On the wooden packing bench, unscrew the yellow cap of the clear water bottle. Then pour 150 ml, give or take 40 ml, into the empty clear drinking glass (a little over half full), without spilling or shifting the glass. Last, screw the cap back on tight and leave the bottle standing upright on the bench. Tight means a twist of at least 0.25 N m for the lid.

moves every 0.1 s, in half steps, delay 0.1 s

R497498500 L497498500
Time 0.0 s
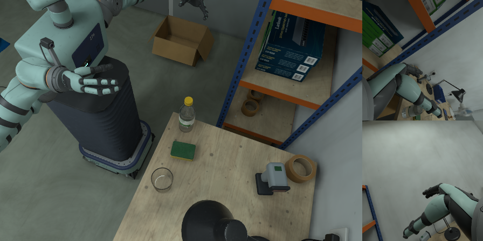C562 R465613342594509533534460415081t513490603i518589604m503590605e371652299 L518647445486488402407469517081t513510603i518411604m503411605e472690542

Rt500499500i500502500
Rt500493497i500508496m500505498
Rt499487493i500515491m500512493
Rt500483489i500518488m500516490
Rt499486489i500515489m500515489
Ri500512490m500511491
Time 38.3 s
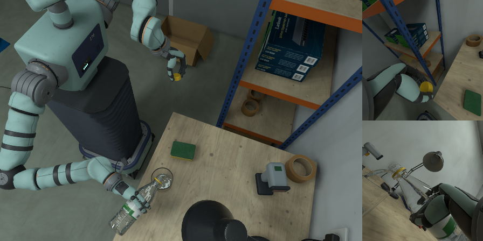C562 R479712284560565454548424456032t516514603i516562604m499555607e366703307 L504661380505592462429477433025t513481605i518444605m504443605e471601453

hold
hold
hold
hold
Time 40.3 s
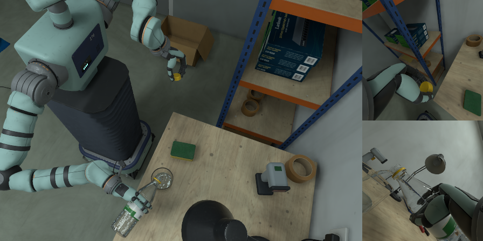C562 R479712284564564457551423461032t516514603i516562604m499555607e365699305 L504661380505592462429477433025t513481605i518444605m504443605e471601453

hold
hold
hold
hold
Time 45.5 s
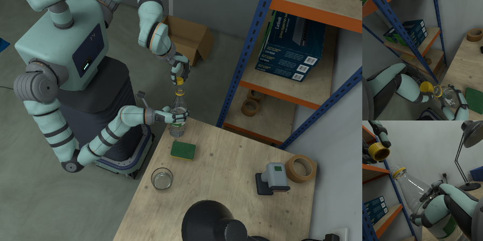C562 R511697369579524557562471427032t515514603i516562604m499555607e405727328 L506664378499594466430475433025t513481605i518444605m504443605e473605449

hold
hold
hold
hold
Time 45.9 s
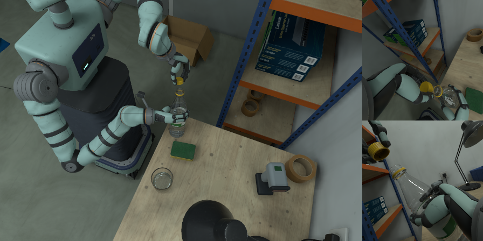C562 R511697369579524557562471427032t516514603i516562604m499555607e405727328 L506663378499594466430475433025t513481605i518444605m504443605e473605449

hold
hold
hold
hold
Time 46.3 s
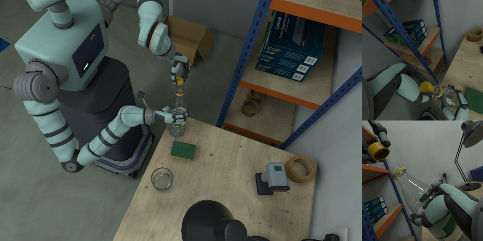C562 R511697369579524557562471427032t516514603i516562604m499555607e405727328 L506663378499594466430475433025t513481605i518444605m504443605e473605449

hold
hold
hold
hold
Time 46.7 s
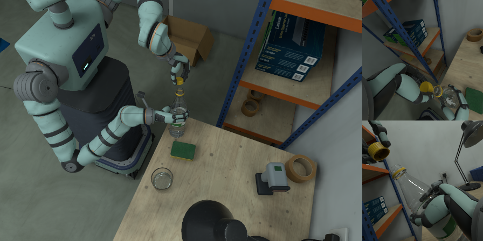C562 R511697369579524557562471427032t516514603i516562604m499555607e405727328 L506663378499594466430475433025t513481605i518444605m504443605e473605449

L502514496499500501500
L505532490
L503530492499500501500
L500522494
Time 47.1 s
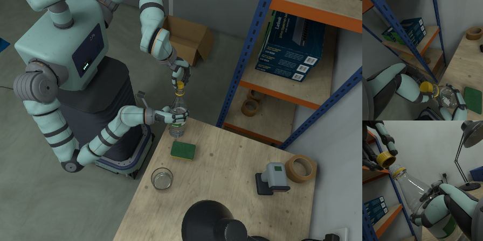C562 R511697369579524557562471427032t516514603i516562604m499555607e405727328 L507668376499594465430474433025t513481605i518444605m504443605e474607448

L499516496
L497512497499504499500
L496508498499516496500
L496504501499530490500t500485496i500510497m500504499
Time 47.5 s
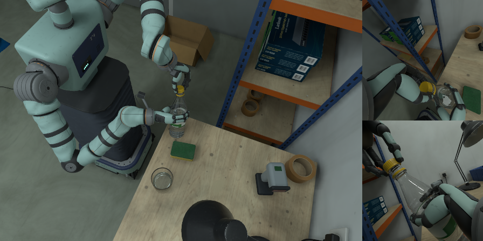C562 R511698369579524557562472427032t515514603i516562604m499555607e405727328 L507672375498594465428474435025t513481605i518445605m504443605e475609446

L497502503498544483500t500484496
L497502500499556479500t499483496
L496502501498570474500i499510497
L496498501497580470500
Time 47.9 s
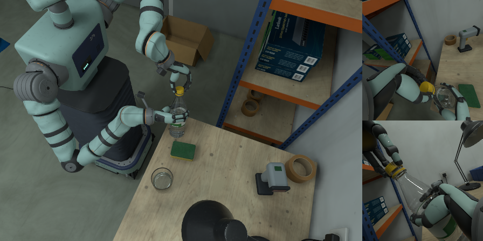C562 R511698369579524557562471427032t515514603i516562604m499555607e405727328 L507672374498594465407486466024t513481605i519445605m503443605e479608452

L496498501498584469500t501484496
L494498503498584469500
L494498503497582470500t501485496i499510497m500504499
L494498503497584470500
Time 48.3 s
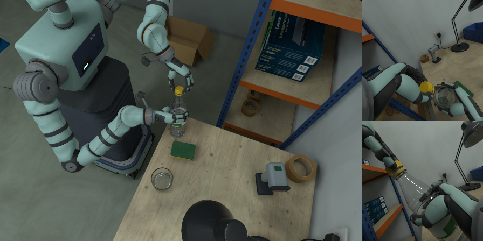C562 R511698369579524557562471427032t514514603i516562604m499555607e405727328 L506672374498594465404509528024t512480605i518445605m503443605e489613467

L496500504498584469500t501486496
L496500504497584467500t501486497e533550555
L496500504497582470500
Rt504538487i501481496m505478491 L496500504498578472500t502484496i499511497m500505499
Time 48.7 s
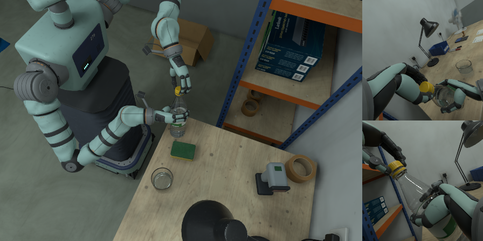C562 R511698370579524557562471427032t514514603i516562604m499555607e405727328 L506672374498594465444528578024t512480604i518445605m503443605e497623480

L497500503498576472500e531566521
L497500503498574472500
L500502503498578472500t500484496m501504499
L500502503497582470500
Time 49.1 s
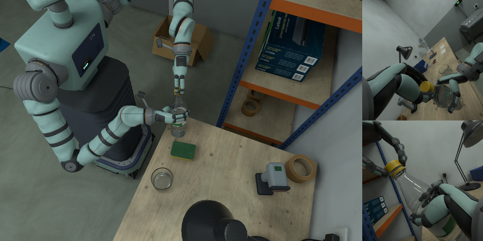C562 R511698369579524557562472427032t516514603i518562604m504555607e405727328 L505672375499594466502534594024t514481604i518444605m503444605e503636485

L498502504495584472500t498486497i499510497m501503499
L498502504497584470500
L497500503498584469500e501544422
Rt504538487m500477490 L496500501498584469500i500510497e493542408
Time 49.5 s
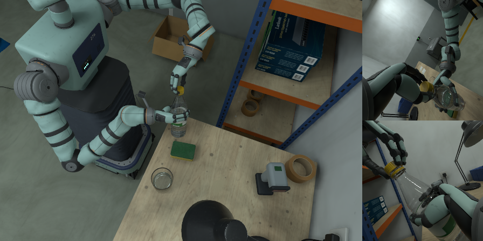C562 R511698370579525557562472427032t516514603i518562604m504555607e405727328 L506673375498593464558530576024t514480605i518444605m503443605e507654476

L499500501499578470500e484534405
L501502501499568473500e480516409
L500502503499548482500
Rm498477489 Lt500488497
